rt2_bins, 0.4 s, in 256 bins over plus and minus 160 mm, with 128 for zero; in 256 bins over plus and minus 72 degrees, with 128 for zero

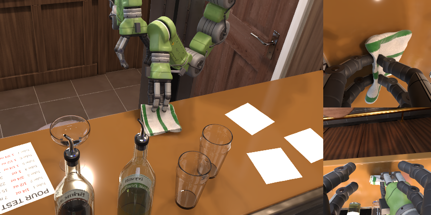R 445 19 1197, 32 28 -91, -65 76 0, 66, tips 18 -41 147, 18 41 147, -18 41 147, -18 -41 147. L 537 144 1109, 50 23 -84, 68 50 54, 0, tips 18 4 146, 18 -12 146, -18 -9 146, -18 6 146. Camera 1470 397 1894, -75 -20 -63, -33 94 11

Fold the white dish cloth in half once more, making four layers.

0 128 128 128 128 128 128 123 128 128 128 128 128 128 128 128 128 128 128 128 128 124 120 125 132 128 255 128 128 128 128 128 128 128 128 128 128 128 128
